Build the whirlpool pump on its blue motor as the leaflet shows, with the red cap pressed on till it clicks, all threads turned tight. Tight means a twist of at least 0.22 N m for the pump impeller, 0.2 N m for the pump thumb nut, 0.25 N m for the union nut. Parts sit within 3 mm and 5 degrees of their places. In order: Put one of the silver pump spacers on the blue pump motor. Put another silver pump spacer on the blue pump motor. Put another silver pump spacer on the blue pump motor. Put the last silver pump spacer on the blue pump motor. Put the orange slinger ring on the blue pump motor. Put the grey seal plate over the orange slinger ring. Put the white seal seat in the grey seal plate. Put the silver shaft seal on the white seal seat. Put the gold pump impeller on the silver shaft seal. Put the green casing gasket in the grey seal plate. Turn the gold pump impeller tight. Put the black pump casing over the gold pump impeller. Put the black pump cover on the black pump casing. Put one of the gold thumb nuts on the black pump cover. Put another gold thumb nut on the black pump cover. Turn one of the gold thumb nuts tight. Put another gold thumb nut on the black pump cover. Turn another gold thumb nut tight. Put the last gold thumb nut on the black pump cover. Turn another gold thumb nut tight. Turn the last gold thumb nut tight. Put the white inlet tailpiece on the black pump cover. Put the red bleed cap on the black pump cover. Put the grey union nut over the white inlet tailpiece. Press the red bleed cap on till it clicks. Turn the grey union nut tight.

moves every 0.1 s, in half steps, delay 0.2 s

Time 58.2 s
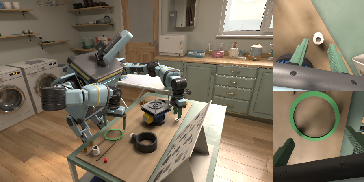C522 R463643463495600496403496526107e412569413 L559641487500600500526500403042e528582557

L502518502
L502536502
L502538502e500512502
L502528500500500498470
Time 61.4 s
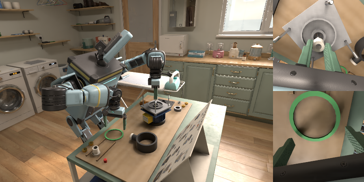C522 R463643463495600496403496526107e412569413 L525610491500600500488500401024e527560567

L500522500
L500522500
L500520500
L500516500
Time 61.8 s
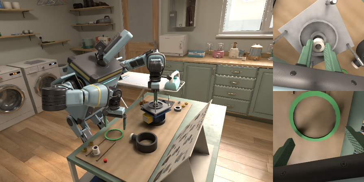C522 R463643463495600496403496526107e412569413 L525615491501600499488499401024e529562568

L500514500e500500500
L500516500
L500518500
hold
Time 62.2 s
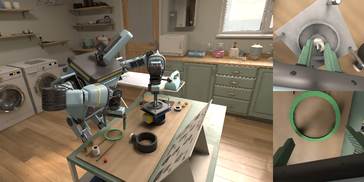C522 R463643463495600496403496526107e412569413 L525619491501600499488499401024e529563568

L500504500
hold
hold
L500502500500500500511
hold
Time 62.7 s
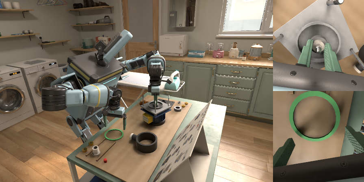C522 R463643463495600496403496526107e412569413 L525620491501600499488499401024e529564568

hold
hold
L500490500
L502468500500498500500
L509448507500494500500
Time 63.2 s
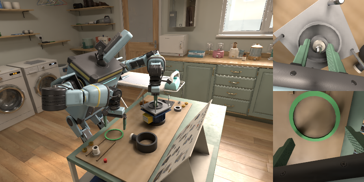C522 R463643463495600496403496526107e412569413 L525620491501600499488499401035e529564568

L518442520500492500500
L534462539500490500500e506478538
L552496557500490502500
L566526571502488500503
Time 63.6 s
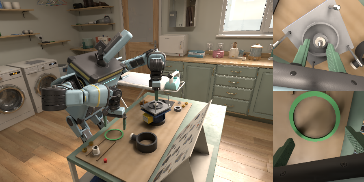C522 R463643463495600496403496526107e412569413 L528609494501600499493499400035e529559573

L571544579502486500500
L571550579500486500500e526526574
L573552579500486500500e520526574
L573552581500486500500e515526571
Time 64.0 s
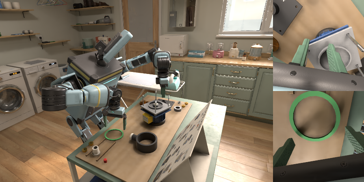C522 R463643463495600496403496526107e412569413 L543616510501600500503500400038e535564589

L573554581500486500500
L573552579500486500500
L573552579502486500503
L571550579502486500500e503530550
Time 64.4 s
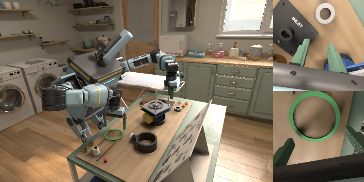C522 R463643463495600496403496526107e412569413 L558628528500600499514499401038e538571604

L566548575500488500500e501524544
Re500494502 L555540563500490500500e501520532
L541530544500492500500e500516520
L525516526
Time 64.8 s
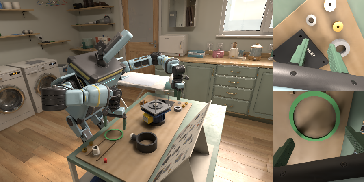C522 R463643463495600496403496526107e412568413 L573639545500600500523500403041e538577614

hold
L502500500
hold
L500500500
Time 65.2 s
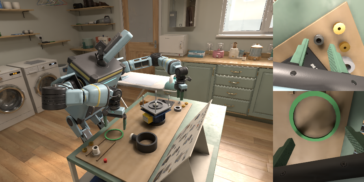C522 R463643463495600496403496526107e412568413 L578642550500600500526500403041e538578615

L498512500
L498530498
L498542498502498500500
L500540498
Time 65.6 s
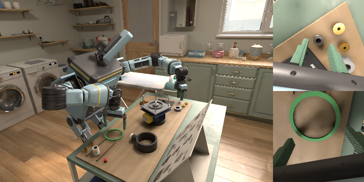C522 R463643463495600496403496526107e412568413 L578643549500600500526500403041e539579615

L500528500500500500471
hold
hold
hold
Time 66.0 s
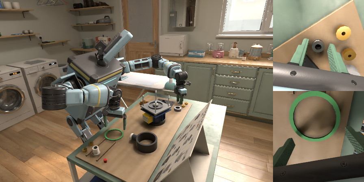C522 R463643463495600496403496526107e412568413 L578651549500600500526500404027e539582614

L500488500
L500468500500502500500
L493450491500506500500
L480440480500510500500e497466490
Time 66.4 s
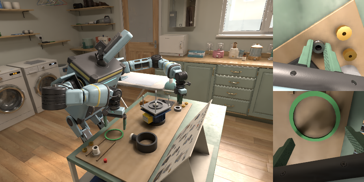C522 R463643463495600496403496526107e412568413 L578649549500600500526500403023e539581615

L464438460500516500500
L445444439500520500500
L436452428500522500500
L432452423500522500500
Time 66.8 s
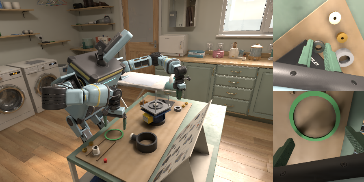C522 R463643463495600496403496526107e412568413 L572636543500600500517500401023e538574611

L430454423500522502500e494468444
L430454423500522502500
L430452423500522500500
L430452423500522500500
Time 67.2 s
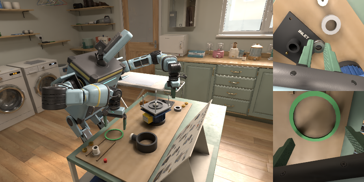C522 R463643463495600496403496526107e412568413 L557625526500600500500500400022e538568598

L432452423500522500500e480470428
L432452423500522500500e476472426
L432452423500522500500e472476427
L434456429500522502500e468476429
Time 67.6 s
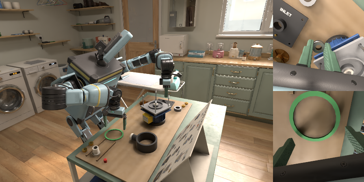C522 R463643463495600496403496526107e412568413 L541615508501600501482501402022e534562583

L443468438498518500500
L457486452498514500500
L473508471500510500500
L488526485500508500500
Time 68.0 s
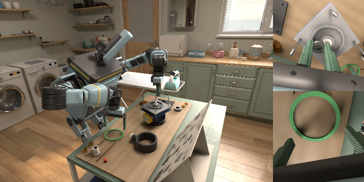C522 R463643463495600496403496526107e412568413 L528606493500600500468500405022e528559569

L495528494
L500514500
hold
L500500500
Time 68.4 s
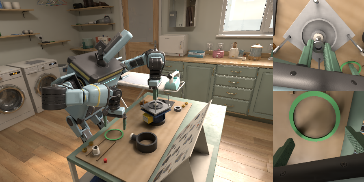C522 R463643463495600496403496526107e412568413 L525611490500600500463500407022e528561567

hold
L500502500498500500500
L500504502496502500500
L500510502496502500500
L500516500496500502500
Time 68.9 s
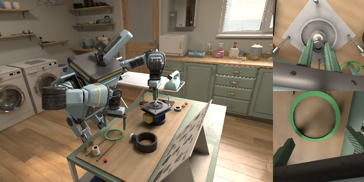C522 R463643463495600496403496526107e412568413 L525611490500600499463499407022e528561568

L500520500
L500524500
L500524500
L500522500e500500502
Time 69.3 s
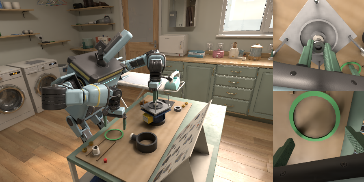C522 R463643463495600496403496526107e412568413 L525615491499600497463497407022e530564569

L500516500e500500502
L500506500
hold
hold
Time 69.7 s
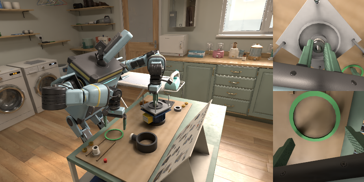C522 R463643463495600496403496526107e412568413 L525619491499600497463497407022e530564569

L500502500500500500513
hold
hold
hold
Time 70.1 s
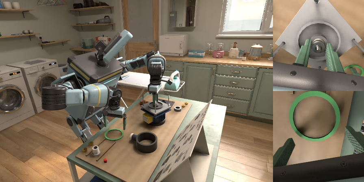C522 R463643463495600496403496526107e412568413 L525619491499600497463497407035e530564569

L500488500500498500500
L500466500500496500500
L499444508500490500500
L494426521502480500500
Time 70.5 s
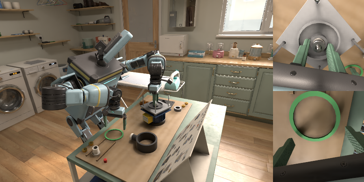C522 R463643463495600496403496526107e412568413 L525616491499600497464497407035e530563569

L490432539502474500500
L484460560500474500500e504464556
L480492581500474500503
L476520597502470500500
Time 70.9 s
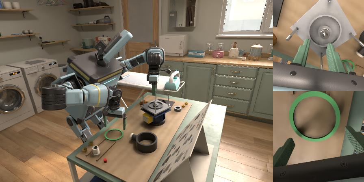C522 R463643463495600497403496526107e412568413 L523603499500600497481497402035e529555577

L475538605502468502500
L475542605500466502500
L473544605502466502500e506506596
L473546605502466502500
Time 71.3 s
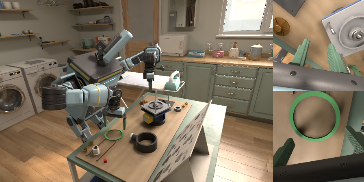C522 R463643463495600497403496526107e412568413 L517609521500600498505498400038e533556598

L472548601502466502503
L474556599502468500500
L479568585502468500500
L484580560502470502500e501532544
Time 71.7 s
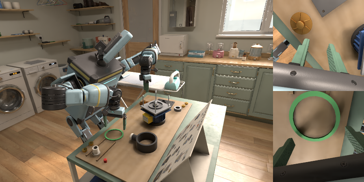C522 R463643463495600497403496526107e412568413 L511621544500600499531499405038e532560618

L492576535502474502500
L497558514502482500500
L498536504500490500500
L498516502500496500500
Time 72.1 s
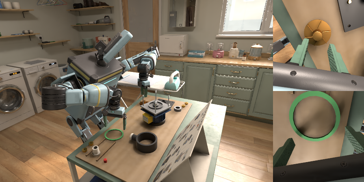C522 R463643463495600496403496526107e412568413 L509636553500600500549500413041e533566624

hold
hold
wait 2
L502520498
L502540498
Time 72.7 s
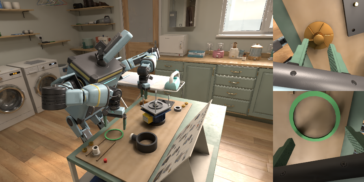C522 R463643463495600496403496526107e412568413 L508638553500600500550500413041e534567624

L500544500
L500536500500500500471
L500520500
hold
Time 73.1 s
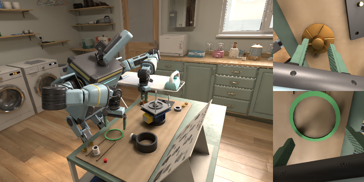C522 R463643463495600496403496526107e412568413 L508646553500600500550500413041e535572622

hold
L500496500
L500476498
L500448496500496500500e491470507
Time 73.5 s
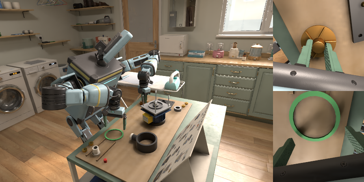C522 R463643463495600496403496526107e412568413 L509648553500600500550500413026e536572622

L503416488500490498500e486454505
L507394475500486498500e483444496
L511392455500484500500e485442473
L515398434500482500500e489444451
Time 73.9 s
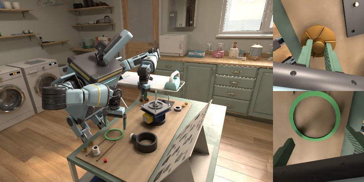C522 R463643463495600496403496526107e412568413 L509634551501600500554500416026e533563622

L520406421500482500500e491452435
L523412413500482500500e498470424
L523418409500482500500e497478418
L524424407500482500500e487472415
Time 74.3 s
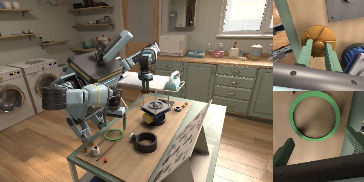C522 R463643463495600496403496526107e412568413 L513612536500600500565500424026e531553608

L526434401498482498500e480472410
L527448393498482498500e476478402
L528472386500482498500e473492392
L531500390500484498500e475508394
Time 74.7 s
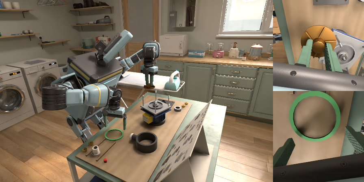C522 R463643463495600496403496526107e412568413 L519596515500600500575500434026e528548588

L525534411498484498500e483520417
L518558438498486498500e494528444
L511560469498490498500e505530469
L507550489500494500500e507522491
